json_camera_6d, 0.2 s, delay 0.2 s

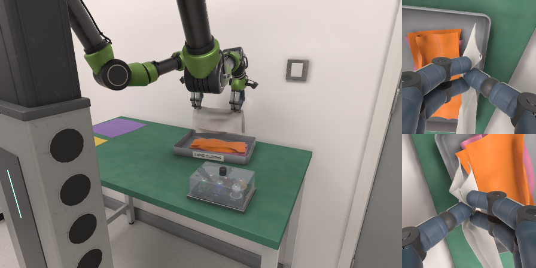R 163 -109 1146, -1 94 35, -54 29 -79, 0, tips 0 -6 142, 12 6 144, -12 7 145. L -13 -131 1202, 0 94 35, 33 -33 89, 0, tips 0 5 142, 12 -6 144, -12 -5 144. Base. Camera 469, 0 -94 -35
{"right": {"position": [0.163, -0.109, 1.146], "rotation": [0.840, 0.194, -0.506, -0.542, 0.291, -0.789], "gripper": 0.000, "thumb": [0.000, -0.006, 0.142], "index": [0.012, 0.006, 0.144], "middle": [-0.012, 0.007, 0.145]}, "left": {"position": [-0.013, -0.131, 1.202], "rotation": [-0.945, -0.118, 0.305, 0.327, -0.328, 0.886], "gripper": 0.000, "thumb": [0.000, 0.005, 0.142], "index": [0.012, -0.006, 0.144], "middle": [-0.012, -0.005, 0.144]}, "base": [0.000, 0.000, 0.000]}

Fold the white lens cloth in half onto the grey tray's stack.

{"right": {"position": [0.160, -0.110, 1.147], "rotation": [0.841, 0.190, -0.507, -0.542, 0.292, -0.788], "gripper": 0.000, "thumb": [0.000, 0.011, 0.133], "index": [0.012, -0.006, 0.138], "middle": [-0.012, -0.007, 0.138]}, "left": {"position": [-0.016, -0.131, 1.203], "rotation": [-0.945, -0.114, 0.306, 0.326, -0.328, 0.887], "gripper": 0.000, "thumb": [0.000, -0.012, 0.132], "index": [0.012, 0.006, 0.138], "middle": [-0.012, 0.007, 0.138]}, "base": [0.003, -0.030, 0.000]}
